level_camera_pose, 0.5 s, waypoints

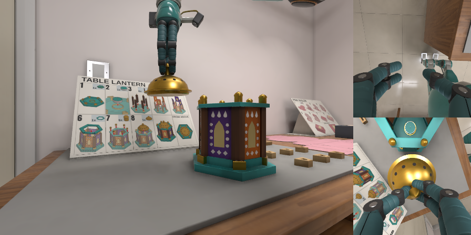R -21 -117 373, -1 100 0, -1 0 -100, 1, tips 0 -10 145, 12 8 146, -12 10 147. L -389 -111 -17, 0 100 0, 91 0 42, 35, tips 0 27 145, 12 -25 146, -12 -25 146. Base. Head -25 0. Camera 124, 0 0 100, 100 0 0
R495471343499600500499500400001t500500500i500500500m500500500 L403472246500600500591500542035t500500500i500500500m500500500 B500500500 E500500

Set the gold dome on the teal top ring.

R528461344499600500499500400000t500507496i500496498m500492497 L403472246500600500591500542036t500501500i500499500m500499500
